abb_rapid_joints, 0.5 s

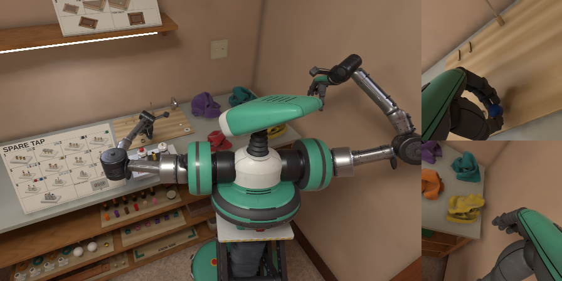R joints 47 117 21 122 124 -92 38, 301 -282 387, 0 0 -100, 100 0 0, 96, tips 15 -12 123, 21 106 124, 4 106 125, -13 107 122, -28 104 102. L joints 98 89 -93 105 60 -61 52, 516 484 44, 0 0 -100, -89 -46 0, 15, tips 15 -32 124, 23 -62 125, 6 -62 125, -10 -40 60, -21 -40 54. Torso joints 210. Base. Camera -545 193 920, 75 -4 -66, -5 -100 0
T_ROB_R: MoveAbsJ [46.7,116.8,21.0,122.0,123.6,-92.1,37.5], vmax, fine, tool0;
T_ROB_R: g_MoveTo 96.0;
T_ROB_R: Set_thumb [15.0,-12.1,123.1];
T_ROB_R: Set_index [21.1,105.7,124.2];
T_ROB_R: Set_middle [4.0,106.3,125.3];
T_ROB_R: Set_ring [-12.5,106.7,121.6];
T_ROB_R: Set_little [-28.2,104.4,102.2];
T_ROB_L: MoveAbsJ [98.1,88.8,-92.9,105.2,60.0,-60.6,52.5], vmax, fine, tool0;
T_ROB_L: g_MoveTo 15.2;
T_ROB_L: Set_thumb [15.2,-31.8,124.0];
T_ROB_L: Set_index [23.1,-61.9,124.6];
T_ROB_L: Set_middle [6.4,-62.2,125.1];
T_ROB_L: Set_ring [-9.7,-40.3,59.7];
T_ROB_L: Set_little [-21.2,-39.8,54.0];
Set_torso [210.4];
Set_base [0.0,0.0,0.0];

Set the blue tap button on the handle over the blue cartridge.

T_ROB_R: Set_thumb [14.9,-12.0,123.1];
T_ROB_L: MoveAbsJ [102.2,99.6,-88.0,118.6,69.3,-64.5,39.3], vmax, fine, tool0;
T_ROB_L: g_MoveTo 0.3;
T_ROB_L: Set_thumb [15.4,-41.2,121.1];
T_ROB_L: Set_index [22.5,-58.0,123.7];
T_ROB_L: Set_middle [6.2,-57.3,123.4];
T_ROB_L: Set_ring [-9.7,-42.0,55.8];
T_ROB_L: Set_little [-21.5,-41.5,50.6];
Set_base [0.1,0.1,0.0];
